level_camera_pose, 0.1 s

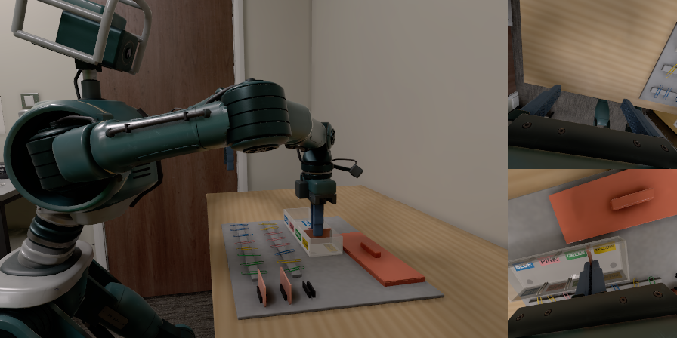R 135 262 729, 0 100 0, 15 0 -99, 2. L -84 159 1082, 0 100 0, 16 0 -99, 110. Base. Camera 305, 0 16 99, 100 2 0
R534565432500600500515500401002 L479540521500600500516500401110 B500500500

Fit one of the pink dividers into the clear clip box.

R534565432500600500515500401012
